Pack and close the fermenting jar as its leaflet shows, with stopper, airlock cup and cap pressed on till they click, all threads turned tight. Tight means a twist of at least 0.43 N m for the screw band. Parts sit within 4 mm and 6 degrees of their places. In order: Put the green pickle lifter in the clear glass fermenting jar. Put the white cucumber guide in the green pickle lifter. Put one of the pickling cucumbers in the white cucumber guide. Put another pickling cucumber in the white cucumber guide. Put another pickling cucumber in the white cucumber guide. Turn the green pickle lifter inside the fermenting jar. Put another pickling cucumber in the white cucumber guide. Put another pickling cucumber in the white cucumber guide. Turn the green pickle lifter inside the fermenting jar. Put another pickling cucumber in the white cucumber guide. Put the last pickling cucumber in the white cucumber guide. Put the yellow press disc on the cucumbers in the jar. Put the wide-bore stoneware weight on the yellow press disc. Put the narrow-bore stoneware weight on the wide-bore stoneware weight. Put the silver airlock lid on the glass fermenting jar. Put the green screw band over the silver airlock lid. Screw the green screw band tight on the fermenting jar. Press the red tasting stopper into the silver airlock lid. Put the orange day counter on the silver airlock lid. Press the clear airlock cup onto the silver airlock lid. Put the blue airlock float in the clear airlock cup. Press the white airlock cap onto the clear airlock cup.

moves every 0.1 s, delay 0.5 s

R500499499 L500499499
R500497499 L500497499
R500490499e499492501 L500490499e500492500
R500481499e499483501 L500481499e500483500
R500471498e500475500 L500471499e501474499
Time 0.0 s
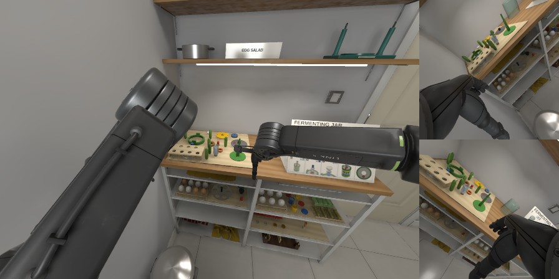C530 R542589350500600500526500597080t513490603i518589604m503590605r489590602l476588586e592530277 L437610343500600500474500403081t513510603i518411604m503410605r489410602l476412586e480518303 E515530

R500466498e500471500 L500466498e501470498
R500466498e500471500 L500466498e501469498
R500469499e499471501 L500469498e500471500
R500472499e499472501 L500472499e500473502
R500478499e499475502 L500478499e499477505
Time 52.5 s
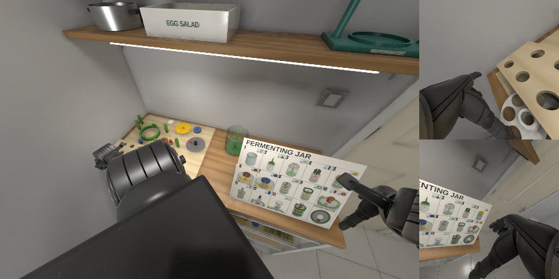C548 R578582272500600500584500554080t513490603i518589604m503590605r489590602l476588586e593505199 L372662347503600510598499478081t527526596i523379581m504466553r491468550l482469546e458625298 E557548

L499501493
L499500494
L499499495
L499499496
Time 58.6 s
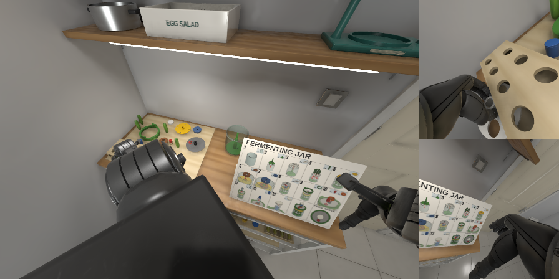C548 R578582272500600500584500554080t513490603i518589604m503590605r489590602l476588586e592505199 L387665353501600502598500478018t513475604i521444605m505444605r492466548l482465544e468626300 E557548

hold
hold
hold
L496497490
L493494480
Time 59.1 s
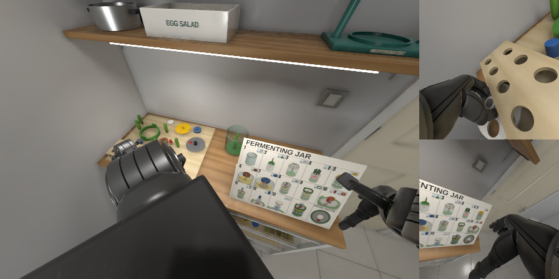C548 R578582272500600500584500554080t513490603i518589604m503590605r489590602l476588586e592505199 L387665353501600502598500478018t512475604i521444606m505444605r492465547l481465543e468626300 E557548

L488492468
L486491462
L488487469
L493482480500501500500e501501499
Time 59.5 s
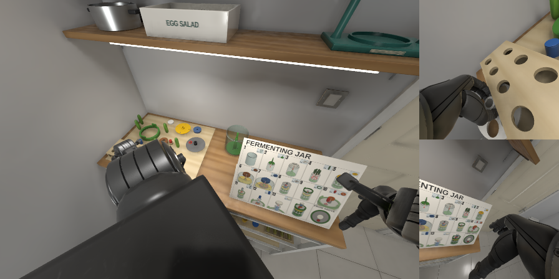C548 R578582272500600500584500554080t513490603i518589604m503590605r489590602l476588586e592505199 L387664353501600503598500478018t512475604i521445606m505444605r492465547l481465542e468626300 E557548

L497473493500503500500t503480493r500499499e503498512
L499465503500506500500e500496516
L500459514500512500500
L501456522500518500500
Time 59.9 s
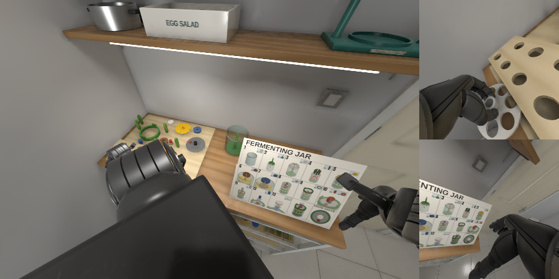C548 R578582272500600500584500554080t513490603i518589604m503590605r489590602l476588586e592505199 L383662343501600503598500478018t512475604i521444606m505444605r492465547l481465542e467628294 E557548

L502456528500523500500e480492515
L505458532500526500500e498482545
L510463531500527500500e519469574
L516469530500527500500e533454591
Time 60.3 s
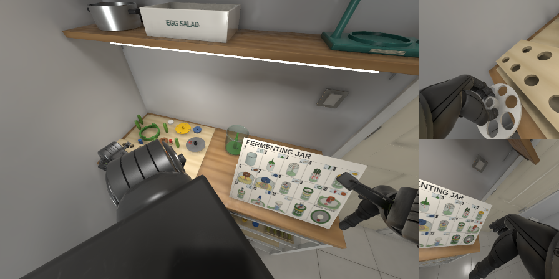C548 R578582272500600500584500554080t513490603i518589604m503590605r489590602l476588586e592505199 L382654342501600503597500475018t512475604i521444606m505444605r492464547l481465542e467627297 E557548

L523478525500527500500e537445587
L529485521500527500500e536441574
L535493517500527500500e535443559
L540498515499527500500e533445547
